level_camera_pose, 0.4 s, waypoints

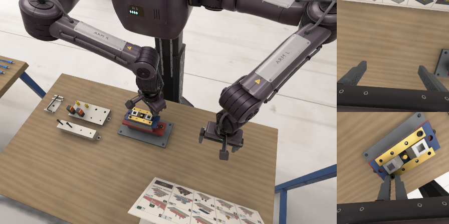R -79 707 402, -1 100 0, -68 -1 74, 9. L 160 685 248, 0 100 0, -95 0 31, 110. Base. Camera 857, -2 87 49, 100 3 0
R480677351499600500432499574009 L540671312500600500405500531110 B500500500

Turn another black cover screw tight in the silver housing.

R480677351499600500433499575024
